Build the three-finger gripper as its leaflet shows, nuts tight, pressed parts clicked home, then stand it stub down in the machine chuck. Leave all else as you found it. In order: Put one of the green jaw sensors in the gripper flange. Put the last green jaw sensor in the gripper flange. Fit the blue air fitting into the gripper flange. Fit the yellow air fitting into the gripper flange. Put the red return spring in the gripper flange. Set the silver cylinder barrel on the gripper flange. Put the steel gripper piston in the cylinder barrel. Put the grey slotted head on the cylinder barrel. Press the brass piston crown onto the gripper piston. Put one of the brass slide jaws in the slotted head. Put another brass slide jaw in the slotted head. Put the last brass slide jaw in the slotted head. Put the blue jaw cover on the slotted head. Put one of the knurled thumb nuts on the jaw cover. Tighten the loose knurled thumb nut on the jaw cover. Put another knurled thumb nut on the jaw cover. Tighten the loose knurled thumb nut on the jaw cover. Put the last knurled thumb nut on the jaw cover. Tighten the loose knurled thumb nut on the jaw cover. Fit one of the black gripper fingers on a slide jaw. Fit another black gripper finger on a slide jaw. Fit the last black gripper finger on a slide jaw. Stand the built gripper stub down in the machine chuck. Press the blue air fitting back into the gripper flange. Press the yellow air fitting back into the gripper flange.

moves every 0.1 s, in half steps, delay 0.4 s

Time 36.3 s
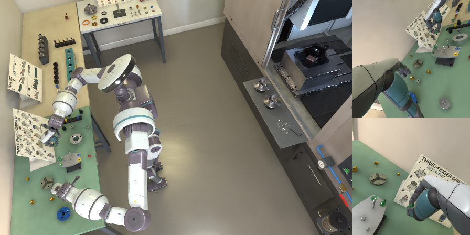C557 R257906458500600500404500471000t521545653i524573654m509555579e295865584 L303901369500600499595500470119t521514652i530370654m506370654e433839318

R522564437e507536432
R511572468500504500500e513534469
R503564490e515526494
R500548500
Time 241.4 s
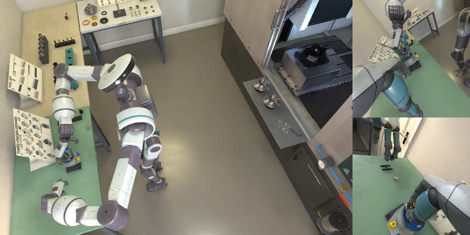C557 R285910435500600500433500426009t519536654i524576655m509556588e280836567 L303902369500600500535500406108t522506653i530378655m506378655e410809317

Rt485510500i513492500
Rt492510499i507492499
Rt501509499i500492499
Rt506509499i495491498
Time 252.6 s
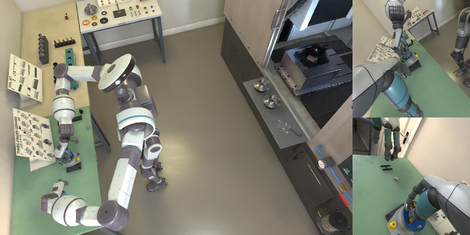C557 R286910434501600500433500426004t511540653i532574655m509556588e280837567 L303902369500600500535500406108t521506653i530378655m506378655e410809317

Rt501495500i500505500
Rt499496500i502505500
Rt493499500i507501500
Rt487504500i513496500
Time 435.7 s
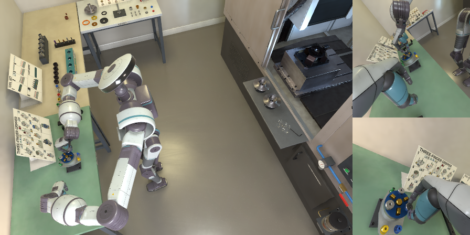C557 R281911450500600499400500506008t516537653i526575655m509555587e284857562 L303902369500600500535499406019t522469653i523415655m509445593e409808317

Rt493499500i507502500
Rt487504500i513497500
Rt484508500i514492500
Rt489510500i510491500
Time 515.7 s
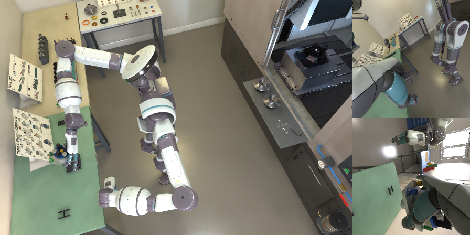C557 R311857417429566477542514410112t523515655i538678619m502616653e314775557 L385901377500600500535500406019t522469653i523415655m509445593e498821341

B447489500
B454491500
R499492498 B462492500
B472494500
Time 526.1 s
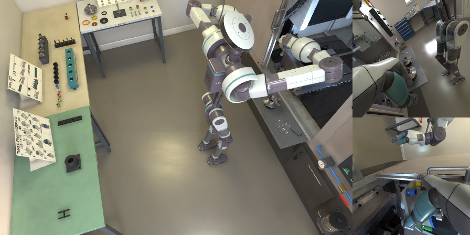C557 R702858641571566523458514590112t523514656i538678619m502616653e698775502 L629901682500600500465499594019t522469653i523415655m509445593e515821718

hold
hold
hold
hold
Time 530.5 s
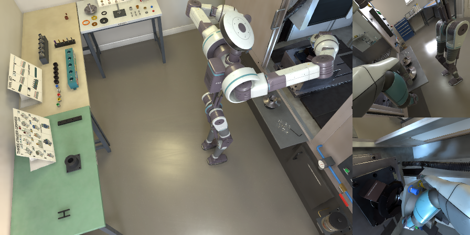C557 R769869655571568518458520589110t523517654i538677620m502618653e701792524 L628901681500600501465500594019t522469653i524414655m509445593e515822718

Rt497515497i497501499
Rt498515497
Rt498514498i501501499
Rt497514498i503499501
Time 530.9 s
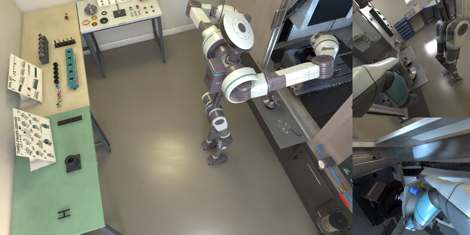C557 R769869655571568518458520589110t520518653i538677620m502618653e701792524 L628901681500600501465499594019t522469653i524414655m509445593e515822718

Ri505498502
Rt494514498i505497503
Rt492514497i504497503
Rt491515497i502498502
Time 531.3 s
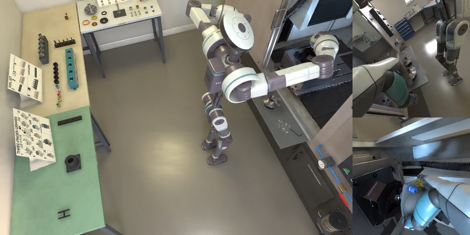C557 R769869655571568518458520589110t525518652i535678618m502618653e701792524 L628901681500600501465499594019t522469653i524414655m509445593e515822718

Rt490515497i498500501
R494486496499500498500t489515497i495501500
R495486498497500497500i492501499
R495484498491500495500i492501499
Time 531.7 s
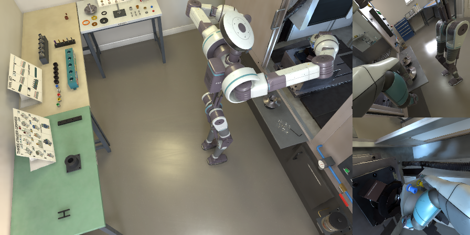C557 R769869655571568518458520589109t526518652i540676620m502618653e701792524 L628901681500600501465499594019t522469653i524414655m509445593e515822718

R493486499486500493500
R495486498483500490500t493515497i501501498
R496486500481500486500t494515497i508504494e491484525
R497484499481502486500t496514498i512504495e491488525
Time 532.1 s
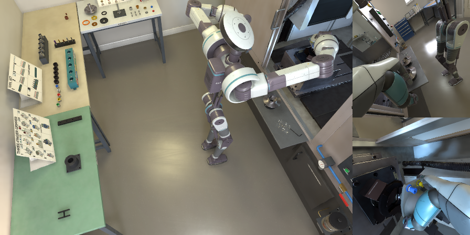C557 R770869654572568517458522588110t522518652i536677620m502619653e701791525 L628901681500600501465499594019t522469653i524414655m509445593e515822718

R495488498482502488500t497514498i512504494e493492525
R495488498485500489500t498514498i511503494e495496519
R494490496488500492500t498513498i505502496e496502512
R495488498494500496500t498513498i497503496e498500505
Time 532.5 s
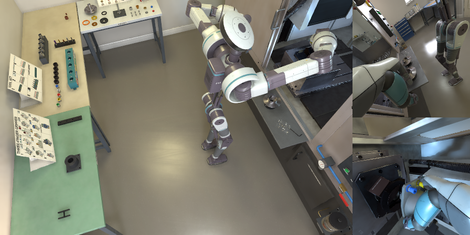C557 R770869654576565510460534585110t522518652i532678619m502619652e699788530 L628901681500600501465499594019t522469653i524414655m509445593e515821718

Ri489504494
Rt497512498i488503495
R492488497i488501499
Ri491500500
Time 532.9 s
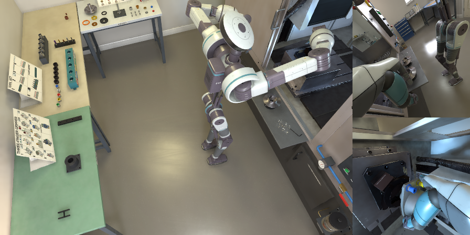C557 R771868654582558501464549579112t524519652i547683612m502620652e698788535 L628901681500600501465499594019t522469653i524414655m509445593e515821718

Ri498499502
Rt496512498i507495508
Rt497513497i511493510
Rt497513496i511491511
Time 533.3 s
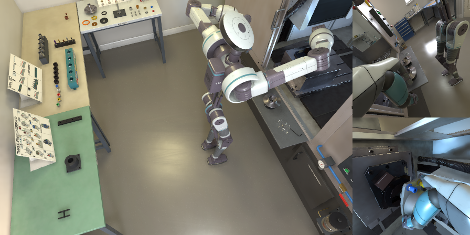C557 R771868654582557500465551579112t527520652i533685609m502620652e698788535 L628901681500600501465499594019t522469653i524414655m509445593e515821718

Rt498514496i511492510
Ri509491509
Rt497514497i504493507
Rt495515497i497497503
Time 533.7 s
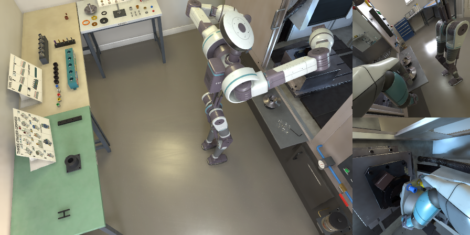C557 R771868654582557500465551579111t528520652i535682614m502620652e698788535 L628901681500600501465499594019t522469653i524414655m509445593e515821718

Rt492515496i489501498
Rt489515496i489505494
Rt486515496i489507492
Rt484515496
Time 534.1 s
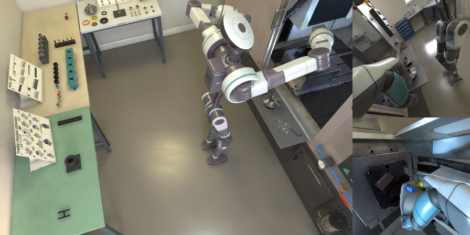C557 R771868654582557500465551579107t529519651i545675622m503619652e698788535 L628901681500600501465499594019t522469653i524414655m509445593e515821718

Rt485515495i502501499
Ri506497503
Rt493515496i507497504
Rt498514497
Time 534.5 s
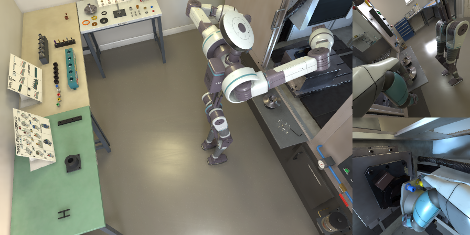C557 R771868654582557500465551579108t526521650i533678618m501622652e698788535 L628901681500600501465499594019t522469653i524414655m509445593e515821718

Rt503513498
Rt507512498
Rt508512498
Rt506512497
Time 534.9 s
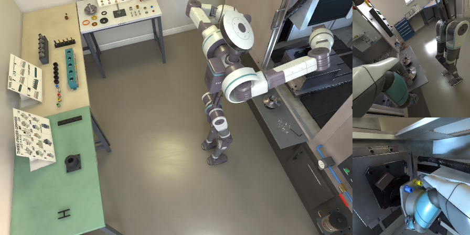C557 R771868654582557500465551578109t518521649i536678618m501623651e698788535 L628901681500600501465499594019t522469653i523414655m509445593e515821718

Rt500512497
Rt494513496
Rt487514495i501499501
Rt483515495
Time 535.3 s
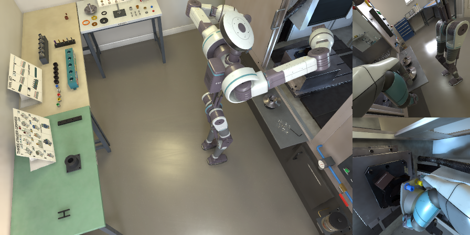C557 R771868653582557500465551579108t528522650i537678619m501624652e698787535 L628901681500600501465499594019t522469653i523414655m509445593e515821718

Rt483516494i501499501
Rt485517494
Rt490516494i500500499m501479500
Rt495515495i499501499
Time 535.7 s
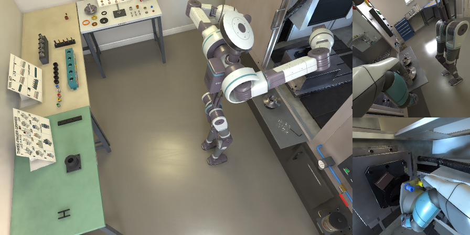C557 R771868653582557500465551579108t530521649i537677619m501622652e698788535 L628901681500600501465499594019t522469653i524414655m509445593e515821718

Rt500515495m500478501
Rt504515496
Rt505514496
Rt503514496
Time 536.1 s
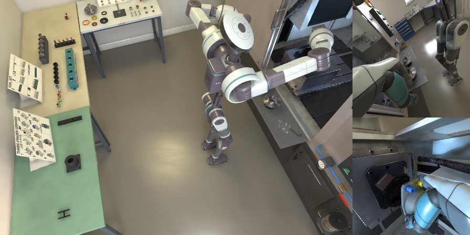C557 R771868654582557500464551578108t520523648i538676620m501625651e698788535 L628901681500600501465499594019t522469653i523415655m509445593e515821718

Rt498515495m500481500
Rt492515495
Rt488515495i501499501
Rt486516495
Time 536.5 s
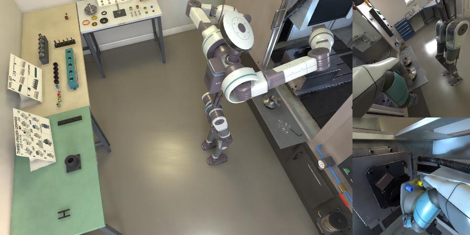C557 R771868653582557500465551579108t528523649i537678619m500624651e698788535 L628901681500600501465499594019t522469653i523414655m509445593e515821718

Rt486516494i501498501m501480500
hold
Rt491516495i500500499
Rt495516495i500502499m500478501
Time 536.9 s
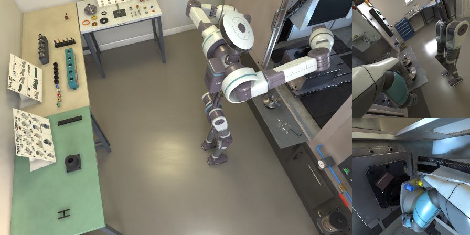C557 R771868653582557500465551579107t529523648i537678619m500624651e698788535 L628901681500600501465499594019t522469653i524414655m509445593e515821718

Rt498516495i499501500
Rt501516495i499501500
Rt502516495
hold
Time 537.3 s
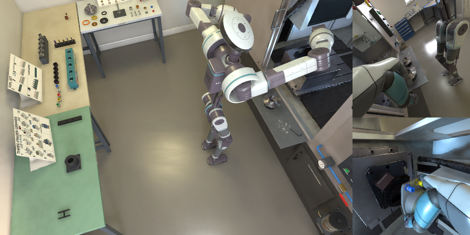C557 R771868653582557500464551578107t522524648i538676620m500626651e698788535 L628901681500600501465499594019t522469653i523415655m509445593e515821718

Rt497516495i500499500
Rt493516495i501500499m500480501
Rt491517495
Rt489517495i501500500
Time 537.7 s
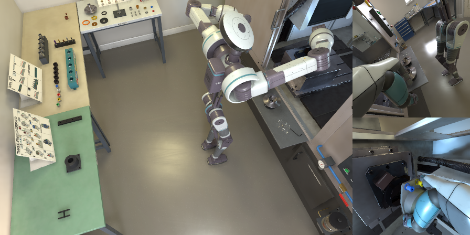C557 R771868653582557500465551578107t528523648i537678619m500624651e698788535 L628901681500600501465499594019t522469653i524414655m509445593e515821718

hold
Rt490517494
Rt492518494m501479500
Rt493518494i499500500
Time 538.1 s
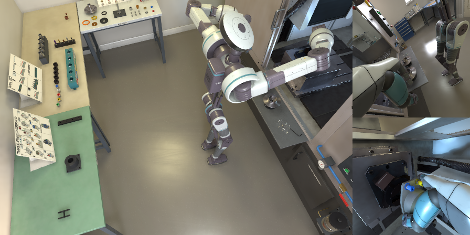C557 R771868653582557500465551579107t528524648i538678618m499624651e698788535 L628901681500600501465499594019t522469653i524414655m509445593e515821718

Rt495518494
Rt496518494
R496490500502502506500t497518494m500478500
R497488497500502511500t497517494
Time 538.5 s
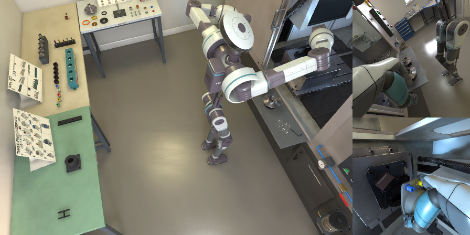C557 R771868653582557500465551578107t524524648i538677619m499625651e698788535 L628901681500600501465499594019t522469653i523415655m509445593e515821718

R497488497500500511500t497517495
R497488497500500511500
R494488496501500508500t495517495
R492490497502500506500t487513495m503479501
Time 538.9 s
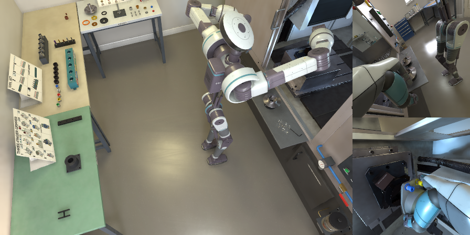C557 R771868653581558499464551578107t526524648i537677619m499625651e698788535 L628901681500600501465499594019t522469653i523415655m509445593e515821718

R493492499t486513495
R495496498t486514495
R497500497t491514495
R497504497t496515495m502478501
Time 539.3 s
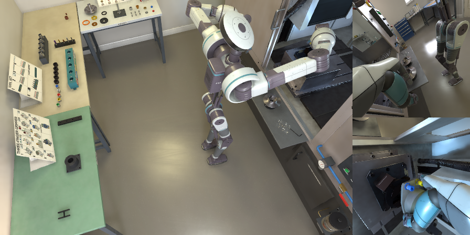C557 R771868653577564498461549578106t527524648i537677619m498625651e698791536 L628901681500600501465499594019t522469653i524414655m509445593e515821718

R497508497t501515495
R497512497t505515495
R496514500t508515496m503479501
R496518501t507515495
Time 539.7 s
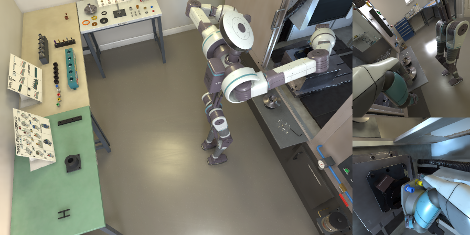C557 R771868653577564499460549578108t520523648i537677619m499625651e699792536 L628901681500600501465500594019t522469653i523415655m509445593e515821718

R501500502500500500500t503515496i501500501m504482501 L501502502
R499488503497500499500t496515496i501499502m504486501
R495484504495498498500t489515496m504489501
R494486502t482516495i501496505
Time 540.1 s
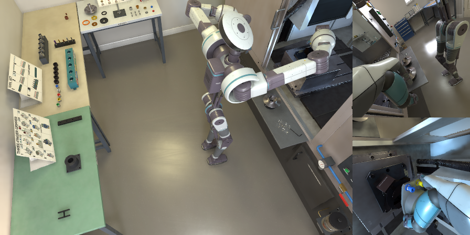C557 R771869652576565500461547579107t527523649i537677619m496622651e699793535 L627901681500600501465499594019t522469653i524414655m509445593e515821718

Rt483516494i500496505
R496488500t485516494i499496504m503486501 L497496499
Rt490516494i498500500m502483501
Rt495515494i498503495
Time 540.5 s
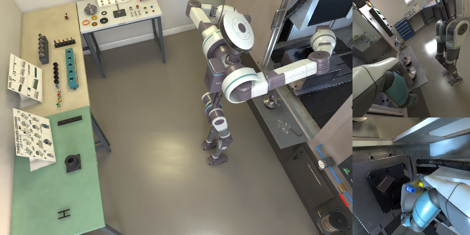C557 R771870653576565500460547579105t531523649i538678618m498618652e699793534 L628901681500600501465499594019t522469653i524414655m509445593e515822718

Rt500514495i498504494m500480501
Rt503514495i499504493
Rt504513495i501501498
Ri501499502
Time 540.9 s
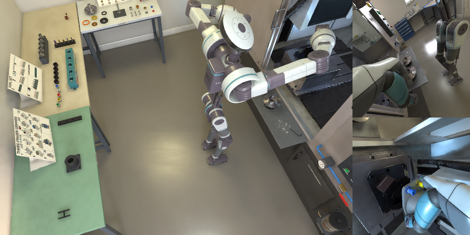C557 R771869653576565499460548578105t520524649i538675623m500623651e699793535 L628901681500600501465500594019t522469653i523415655m509445593e514822718

Rt495512496i501497505m502482501
Rt489512496i501498504m502484500
Rt484513495i501496505
Rt484515494i501496505
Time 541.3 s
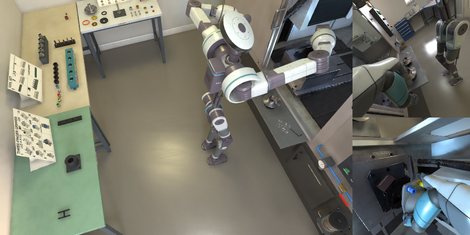C557 R772869653577564499461548578106t529525648i536679615m499622652e699793535 L628901681500600501465499594019t522469653i523415655m509445593e515821718

Rt485515494
Rt489515494m501482501
Rt494515495i499500501
Rt495513495i498502498m501481501
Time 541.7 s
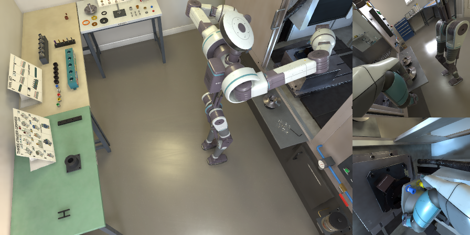C557 R771869653577564499460548578105t528524649i538677619m499621651e699793535 L628901681500600501465499594019t522469653i523415655m509445593e515821718

Rt499513495i498504495
Rt501513495i498504494
Rt503512496i500505494
R491486499502500499500i502504494m501483500
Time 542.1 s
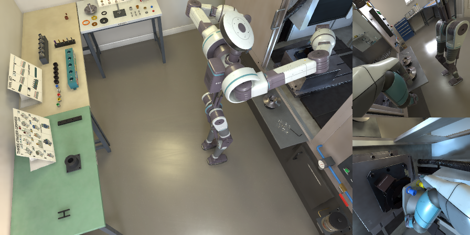C557 R772869653576564499460549578105t521524649i538676622m500623651e699793535 L628901681500600501465499594019t522469653i523415655m509445593e515821718

R491480499t497512496i505504494
R491478499500500500500t495513496i506503495
R495478498499500498500t491513496i505499501m500484501
R495482498499500496500t488514495i503495506
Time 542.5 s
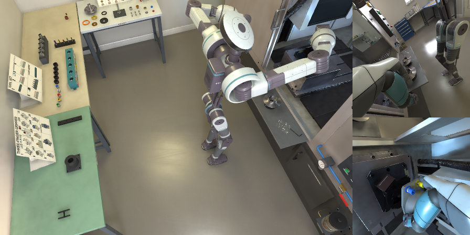C557 R772869653577564499460549578107t527523649i535679617m500621652e699793535 L628901681500600501465499594019t522469653i523415655m509445593e515821718

R494486496499500496500t485515495i498490512
R494490496499500496500t485515494i494490512m500483500
R494494496i491491510
R493498499t492515495i491494507
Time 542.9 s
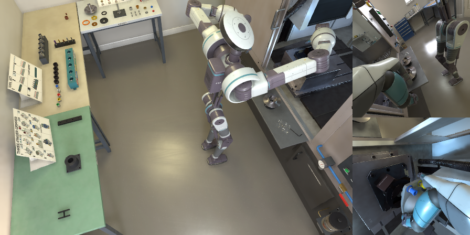C557 R771867653577564498461550577109t530523649i541684611m501620651e698791536 L628901681500600501465500594019t522469653i523415655m509445593e515821718

R493500499t498514495i493498502
R495500498t502514496i498502499
R495500498t505513495i504506493
R493500499t504512496i512509490e499496496
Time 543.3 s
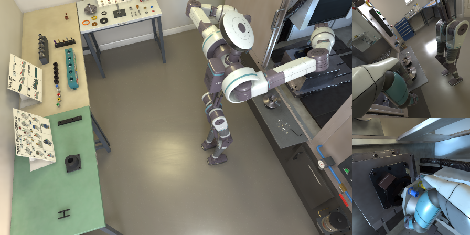C557 R772867652579561496462553576105t521522648i537674623m501622652e698790537 L628901681500600501465500594019t522469653i523415655m509445593e515821718

R494498500i512504495
R491498504t495511496i512503494
R487504505t489511496i501503496
R489504504t486511496i495498503m498487499
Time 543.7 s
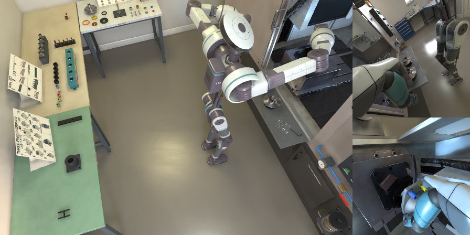C557 R772870652579562496462553576106t527523649i532677620m502622652e698792537 L628901681500600501465499594019t522469653i523415655m509445593e515821718

R493512505t484511496i492497505m498493499
R496514506i495499502
R500518506t492511496
R501522508t499510496i500503496
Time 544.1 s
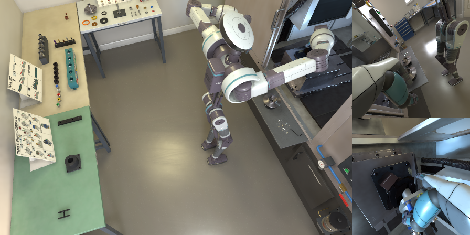C557 R772871651579561496463553576099t530528647i546681614m502614653e698792537 L628901681500600501466499594019t522469653i522415655m509445593e515821718

R504502505500500500500t502508497m500491499 L503502503
R503486507t506505498m500492500
R502484506501498502500t507502499
Rt505503498 L501496502
